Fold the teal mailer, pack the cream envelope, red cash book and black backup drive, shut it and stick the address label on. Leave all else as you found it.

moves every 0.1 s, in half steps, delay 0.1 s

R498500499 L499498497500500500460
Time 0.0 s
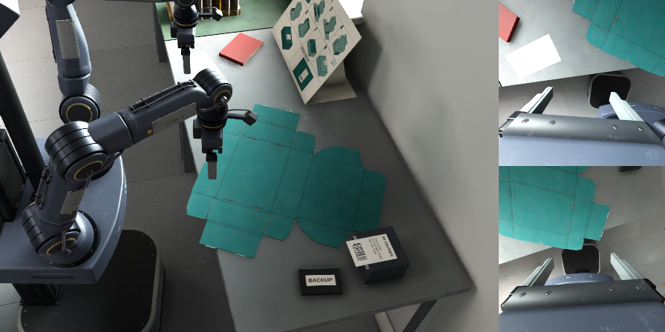C551 R489756463500600500502500400110e426697416 L466763565500600500502500400110e389695552

R513524498 L500512475500514500460
R536560499 L501534439500534500460
R551584500 L503546417500548500500
R553592499 L502550408500552500460
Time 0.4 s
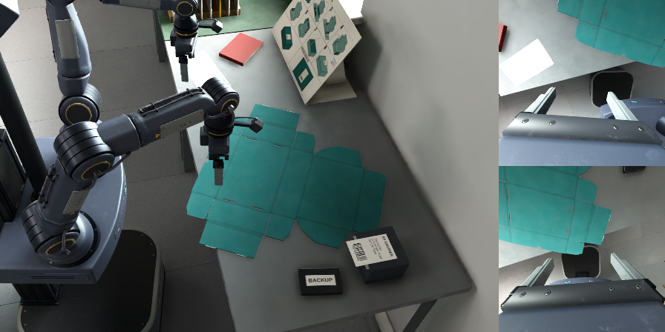C551 R494765463500600500502500400110e430698417 L466768556499600500485500401092e390695552

R553592499 L502550408500552500460
R553590499 L501550410498552499460
R555590500 L502550408498552499460
R555590500 L503550408500552500460
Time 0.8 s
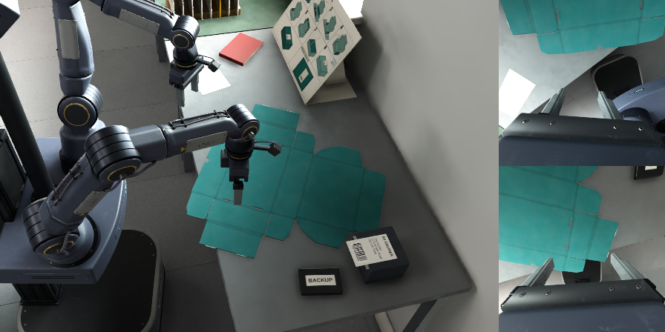C551 R506785463499600500503500400110e442704421 L467780537499600500448500414056e394695553

R555592500 L503550408500552500460
R552588501 L502548412498550499466
R540566501 L501550410498552499500
R517526499 L503550410499550497500
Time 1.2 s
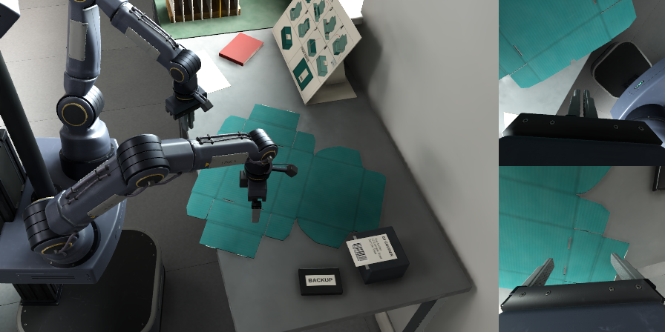C551 R518805463499600500502500400110e454715426 L468791517499600500419500441000e406696551

L502550408499550497500
L503548410500552500500
L502548412500552500500
L503550410498550499500
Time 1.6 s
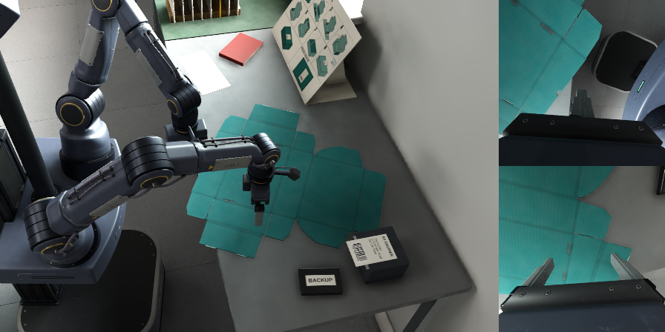C551 R519807463500600500502500400110e457718427 L469802497500600501403500477000e422699545

L501536435498536499500
L499514470498516499500
R497498501
hold
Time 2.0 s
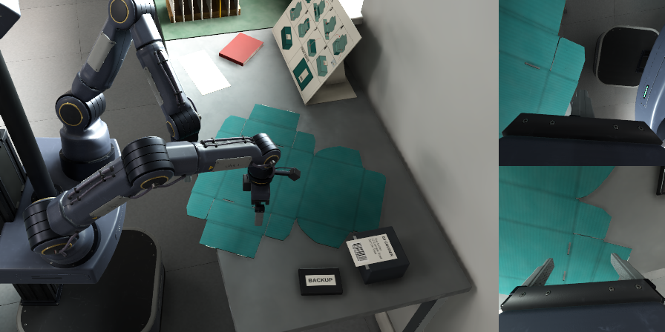C551 R519807463500600500502500400110e456718427 L469808486500600500400500498000e434703538

L500500500500500500500
R498500499 L500500500
B500501499
B500507496
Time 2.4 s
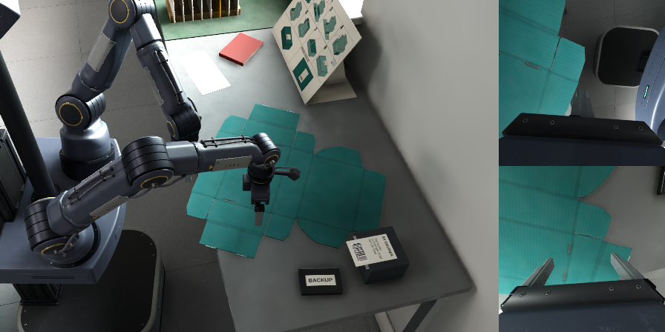C551 R519807463500600500502500400110e456718427 L469809486500600500400500498000e434703538

B501518489
B501531482
B502542475
B503551469
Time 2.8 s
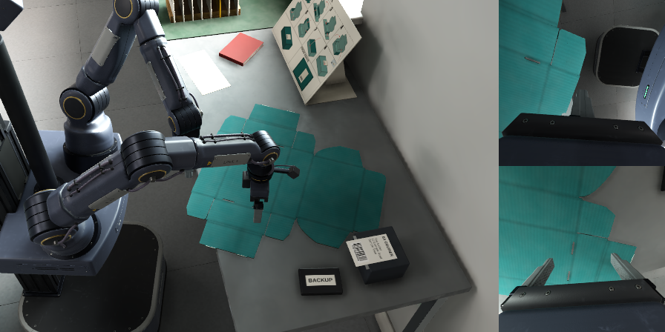C551 R519807467500600500498500400110e455718432 L470809492500600500400500502000e436703544

B504557466
R498498499500502500500 B504563462
R499498504 B504563462
B504564461
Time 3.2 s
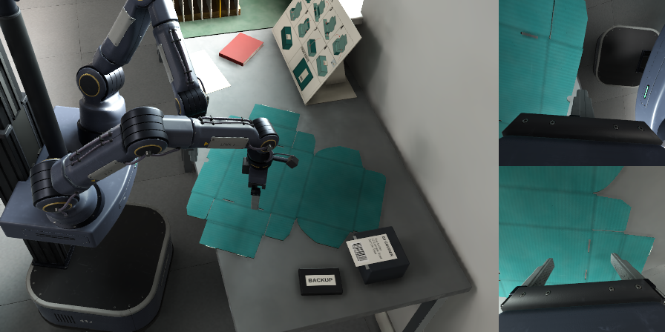C551 R519807478500600500487500401110e452718449 L473809508500600500401500513000e445703562

B503561464
B503556467
B503548471
B502539476
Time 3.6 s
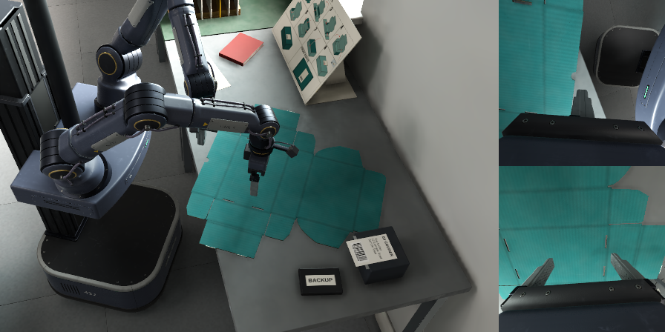C551 R520807489500600500477500403110e451718467 L478808523500600500403500523000e456703580

B501528483
B501516491
hold
hold
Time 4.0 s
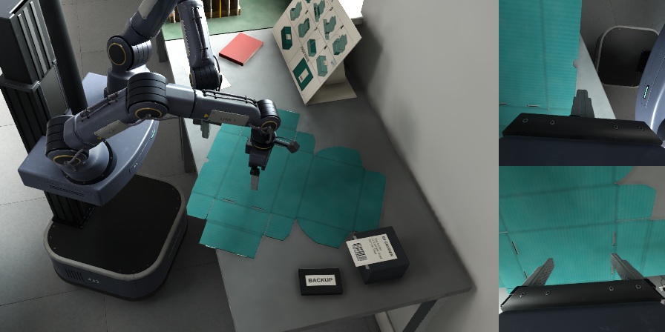C551 R521807493500600500472500404110e451718476 L480809529500600500404500527000e462703589

hold
hold
hold
hold
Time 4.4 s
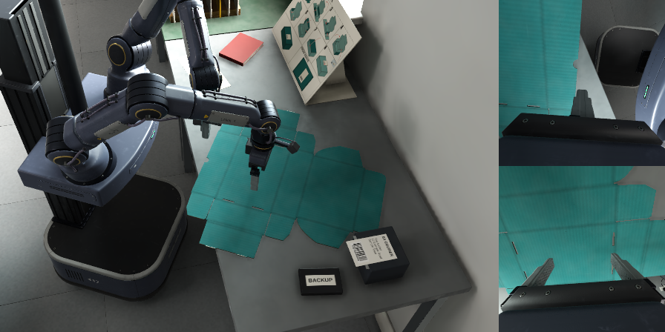C551 R521807493500600500472500404110e451718476 L480809529500600500404500527000e462703589

hold
R498522499 L496530499
R497546501 L496558499501498498500
R498558499500498500500 L496560499
R498552499 L498542499
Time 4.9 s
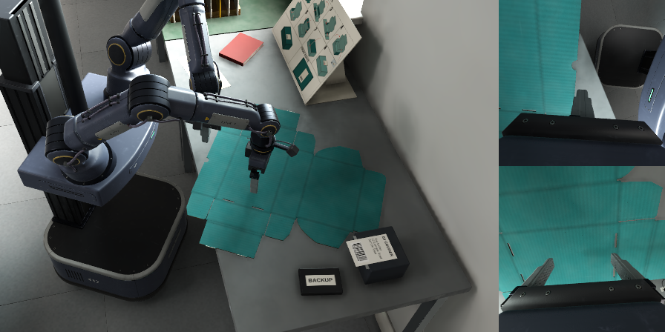C551 R521812493500600500472500404110e452719476 L480815529500600500404500527000e465705586

R498540499 L497526501
R497526501 L497516501
R497520501
R498520499 L500502500
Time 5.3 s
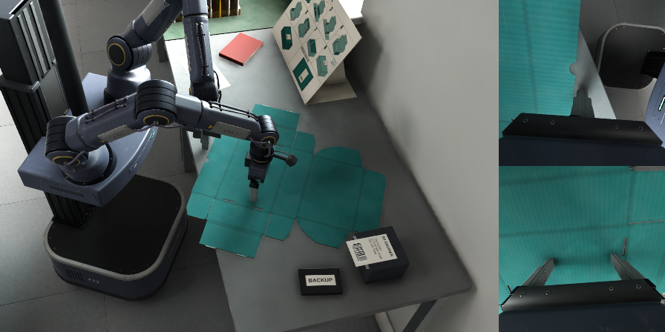C551 R521821493500600500473500404110e455723476 L480822529500600500404500526000e468707582

R497520501 L509502497
R496520501 L521502494
L518502496
L511500498
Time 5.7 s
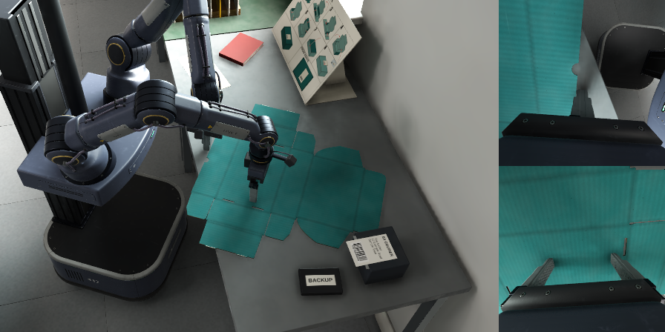C551 R521821493500600500473500404110e456723477 L481822528500600500404500527000e469708582

L509496499
L509490499
L509482497
L510474495
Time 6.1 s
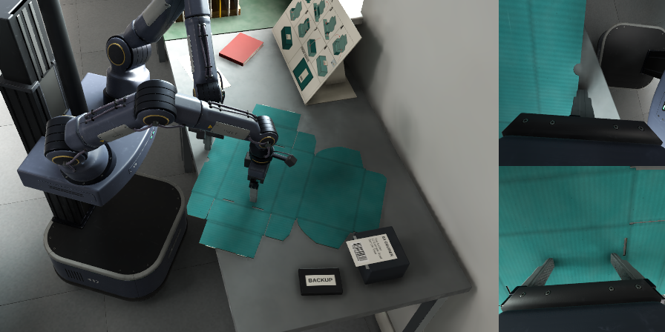C551 R521821493500600500473500404110e455723477 L482822528499600501404499527000e469708582

L517464493
L524454491
L531452489
L539454486
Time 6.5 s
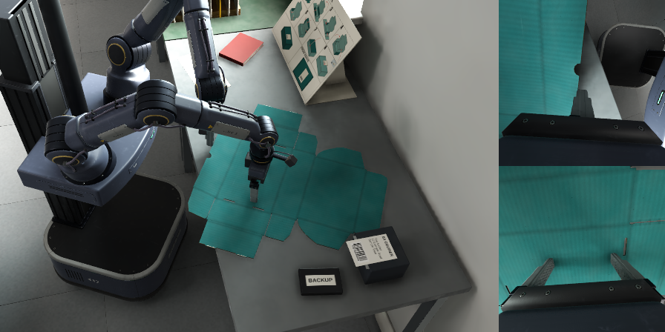C551 R522821492501600500473500404110e456723477 L484815528499600501404499526000e467706585

L544460483
L548470482
L553480482
L556490483
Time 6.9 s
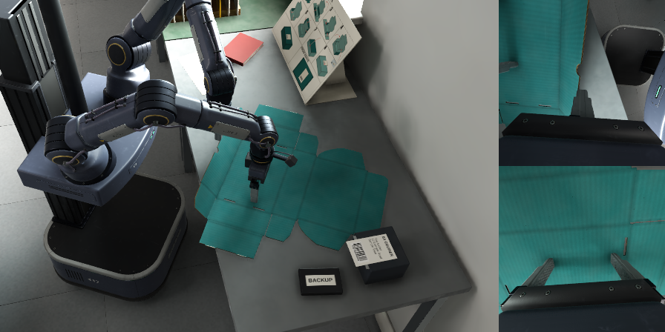C551 R522821492501600500473500404110e456723477 L491807526499600502404498527000e467706586

L556502483
L554514484
R491520503 L549524487
R493520502 L534532493498496499500
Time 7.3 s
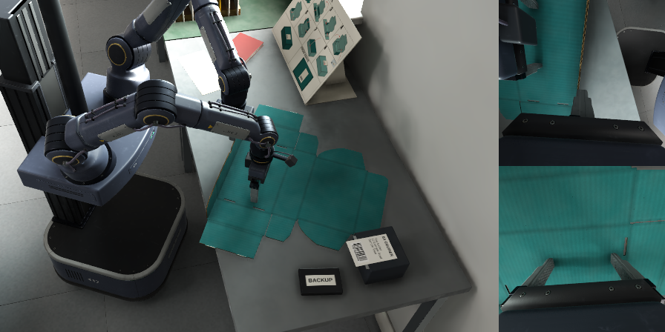C551 R522821492501600500473500404110e456723477 L502803522501600500404501527000e471709584

L489520509496486494500
L442506527492474487500
L421506545491470484500
L428512558491468484500
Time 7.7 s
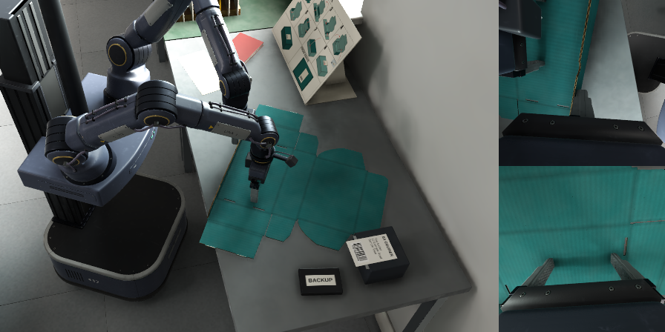C551 R522821492501600500473500404110e456723477 L501808524505600497402505517000e469707585

L449516569489466484500
L473518581489466484500
L495520589491468484500
L515520587491468484500
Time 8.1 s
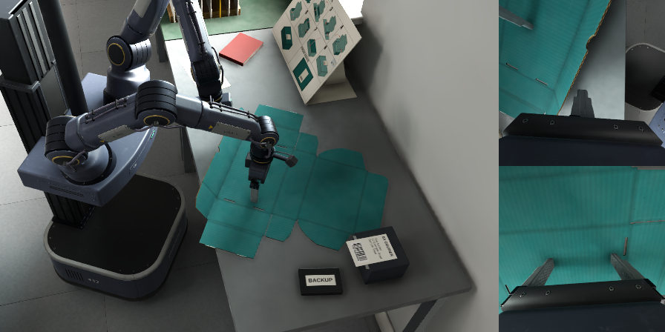C551 R522821492501600500473500404110e456723477 L490811539519598492402518491000e455699594

L528520585491468484500
L534518575492472487500
L522512548494482492500
L506502515
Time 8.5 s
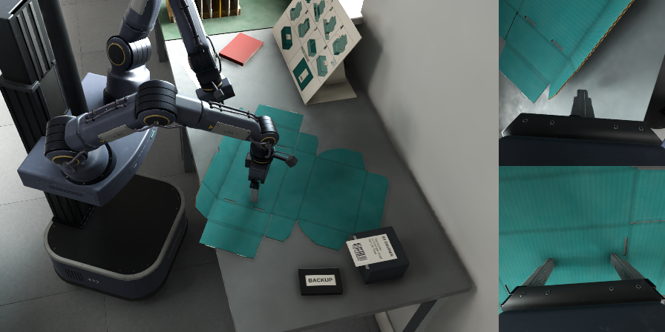C551 R522821492501600500473500404110e456723477 L495816557531594491409527468000e449697599

hold
hold
hold
L500500500
L516496497
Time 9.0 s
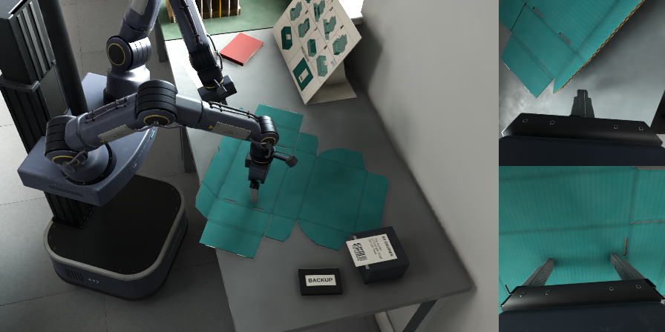C551 R522821492501600500473500404110e456723477 L496816559533594491410528465000e449697599

L545488492500502500500
L563478488497496501500
L565470484493482502500
L558466473489468502500
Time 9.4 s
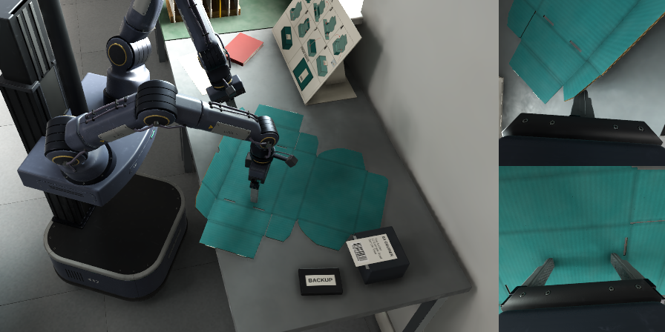C551 R522821492501600500473500404110e456723477 L505814557532594490411527464000e452698600

L547466455488460504500
L527472439489458509500
L505480430489458515500
L483492431492458518500
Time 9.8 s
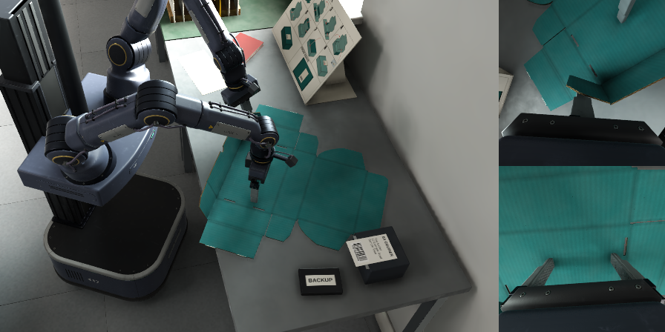C551 R522821492501600500473500404110e456723477 L515808548531595491423519439000e456700596

L465506435494458519500
L456520443496460520500
L451534452496460518500
L476520471499468515500
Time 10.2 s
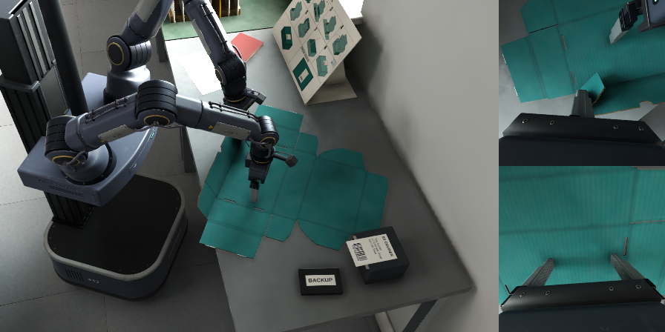C551 R522821492501600500473500404110e456723477 L508809535519598495444506417000e460701586

L524482491505478510500
L564462509511486506500
L580470519511490504500
L584484526511490504500
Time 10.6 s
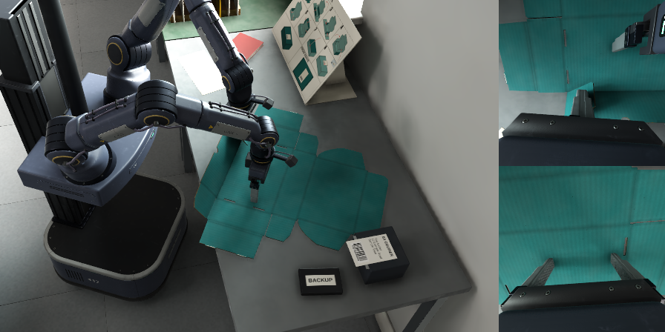C551 R522821492501600500473500404110e456723477 L512807532512599501460506408000e464704580

L585492529511490504500
L587496531511490504500
L583498530511492504500
L583502530509492503500
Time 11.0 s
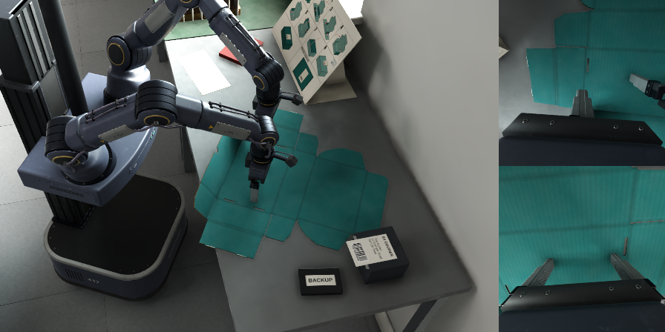C551 R522821492501600500473500404110e456723477 L531805537507599510467512406000e472711576

L584508533508494503500
L582514532504496499500
L582520532503498499500
L574532531
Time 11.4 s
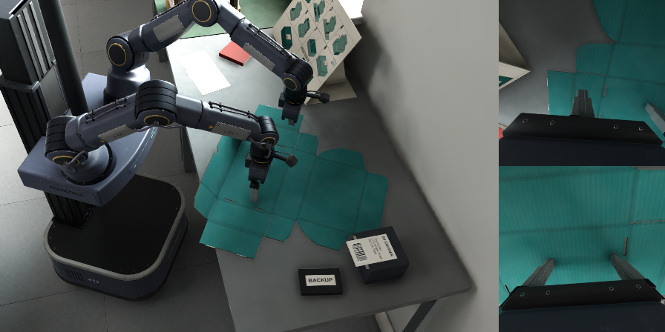C551 R522821492501600500473500404110e456723477 L549807544504599516471517406000e483723572

L557550530
L537546521
L516522510
hold
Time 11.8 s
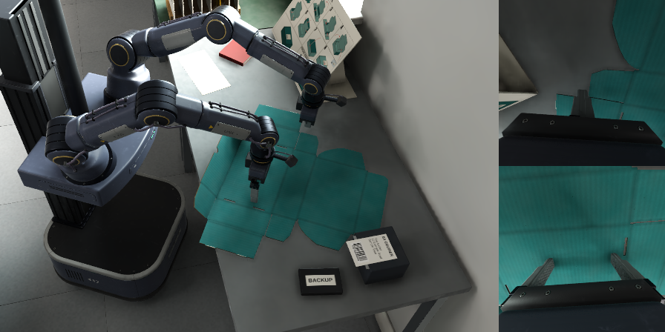C551 R522821492501600500473500404110e455723477 L562816550504599517471517406000e491736571

hold
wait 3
L498498499
hold
hold
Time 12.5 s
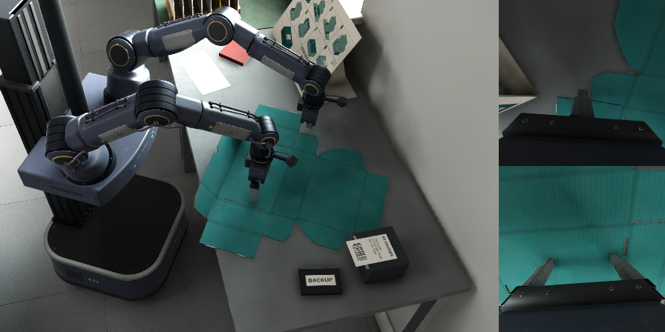C551 R522821492501600500473500404110e456723477 L563816550505598517472517406000e491736571

L498516499
L496532499
L497530501
L499518502
